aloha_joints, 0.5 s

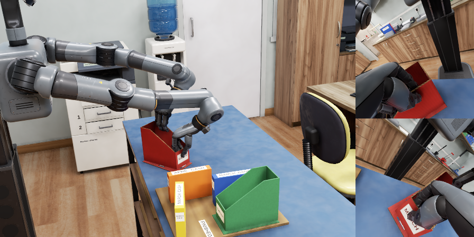R joints 66 18 -45 24 89 -110 -134, 574 -171 64, -8 8 -99, -86 50 11, 0, tips 20 42 123, 24 58 125, 6 50 123, -13 46 119. L joints 83 10 -78 40 125 -95 -99, 535 -44 137, -9 9 -99, 83 56 -2, 0, tips 18 -41 123, 24 -54 125, 6 -54 124, -13 -54 121. Torso joints 757. Base. Camera 216 -1538 765, 23 90 -36, 96 -27 -6
[1.454, 0.171, -1.363, 0.704, 2.175, -1.656, -1.729, 0.00, 0.018, -0.041, 0.123, 0.024, -0.054, 0.125, 0.006, -0.054, 0.124, -0.013, -0.054, 0.121, 1.148, 0.308, -0.783, 0.426, 1.557, -1.916, -2.333, 0.00, 0.020, 0.042, 0.123, 0.024, 0.058, 0.125, 0.006, 0.050, 0.123, -0.013, 0.046, 0.119, 0.757, 0.000, 0.000, 0.000]

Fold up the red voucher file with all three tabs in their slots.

[1.456, 0.123, -1.360, 0.629, 2.161, -1.672, -1.747, 0.00, 0.021, -0.069, 0.108, 0.022, -0.035, 0.116, 0.006, -0.045, 0.119, -0.013, -0.048, 0.119, 1.189, 0.259, -0.820, 0.301, 1.571, -1.901, -2.399, 0.00, 0.021, 0.072, 0.107, 0.022, 0.037, 0.116, 0.006, 0.043, 0.120, -0.013, 0.046, 0.119, 0.756, 0.000, 0.000, 0.001]
